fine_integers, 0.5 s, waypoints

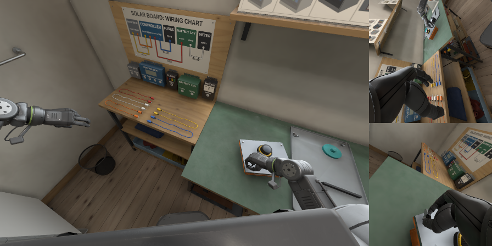R 323 -329 911, 1 1 -100, 87 49 1, 3, tips 13 29 104, 13 50 105, 5 38 53, -8 35 47, -18 35 43. L 496 402 1091, 42 3 -91, -9 100 0, 56, tips 13 -5 105, 20 -74 106, 5 -74 106, -8 -34 55, -18 -33 50. Base. Head -5 52. Camera 127 -6 1535, 61 -5 -79, -9 -100 0
32349,-32875,91087,15898,27064,205,296,1284,2864,10373,1312,5039,10482,544,3800,5286,-799,3514,4684,-1825,3510,4250,49650,40174,109089,-1179,27010,202,5611,1282,-510,10457,2008,-7371,10578,531,-7391,10560,-847,-3369,5542,-1825,-3271,5036,0,0,0,-877,9107

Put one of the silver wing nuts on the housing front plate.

32414,-33021,90617,15900,27068,207,0,1396,3866,10064,1436,4065,10159,539,3750,5346,-810,3438,4741,-1800,3513,4245,49639,40179,109099,-1179,27003,205,5640,1278,-539,10458,2006,-7388,10578,535,-7408,10562,-847,-3370,5514,-1808,-3274,5042,-3,-14,-1,-877,9107
